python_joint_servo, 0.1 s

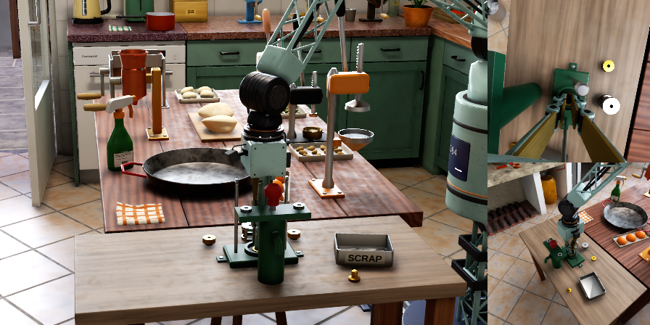R joints -29 58 84 0 38 29, 820 434 815, 0 0 -100, 1 -100 0, 12. Torso joints 160. Camera 1190 2127 1562, -18 -93 -31, -98 18 1
arm.servo_j([-0.503, 1.011, 1.464, -0.006, 0.663, 0.500])
arm.gripper.move(0.012)
torso.move(0.160)

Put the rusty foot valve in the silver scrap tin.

arm.servo_j([-0.503, 0.999, 1.468, -0.006, 0.671, 0.500])
arm.gripper.move(0.000)
